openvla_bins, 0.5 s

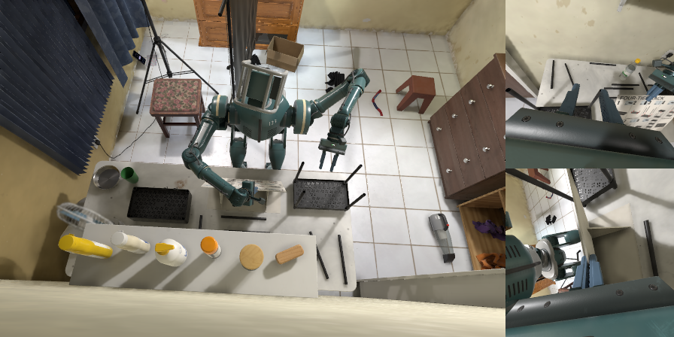R 12 104 1400, 36 -10 93, -6 99 12, 3. L 326 -4 1258, -22 95 22, -97 -24 8, 37. Base. Camera 1582, 2 -39 -92

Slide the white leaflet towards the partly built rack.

169 129 128 128 128 128 9 128 128 128 128 128 128 87 128 128 128
